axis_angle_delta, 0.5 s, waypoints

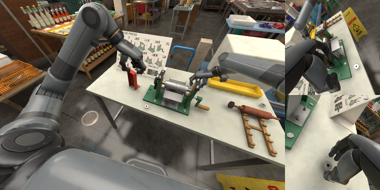R 691 -228 835, 0 0 -100, 42 91 0, 38, tips 17 20 124, 26 74 125, 6 74 124, -13 40 66. L 469 149 1039, -1 0 -100, -11 99 0, 17, tips 17 -23 108, 26 -70 109, 6 -44 75, -13 -40 67. Base. Head 14 50. Camera 125 19 1311, 62 16 -77, 25 -97 0

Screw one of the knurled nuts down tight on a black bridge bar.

right position: 0.0 0.0 -1.8; rotation: -0.46 -0.88 -0.15 0.1; gripper: 3.8; thumb: 0.0 0.0 0.0; index: 0.0 0.0 0.0; middle: 0.0 0.0 0.0; ring: 0.0 0.0 0.0
left position: 0.0 0.1 0.0; gripper: 1.7; thumb: 0.0 0.0 0.0; index: 0.1 0.0 0.0; middle: 0.0 0.1 0.0; ring: 0.0 0.0 0.0
base: 0.0 0.0 0.0
